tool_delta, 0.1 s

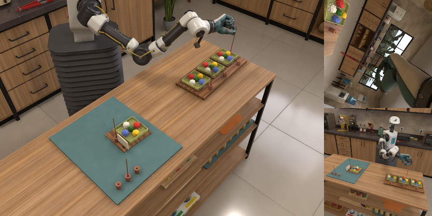R 363 785 1316, 96 20 -18, 18 -1 98, 0, tips 17 37 106, 19 51 108, 7 45 65, -10 42 57, -22 41 52. Base. Camera 1095, 0 71 71, 100 0 0

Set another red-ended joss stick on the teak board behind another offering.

R500505501500500500501t500504498i501496498m500500500r500500500l501500500
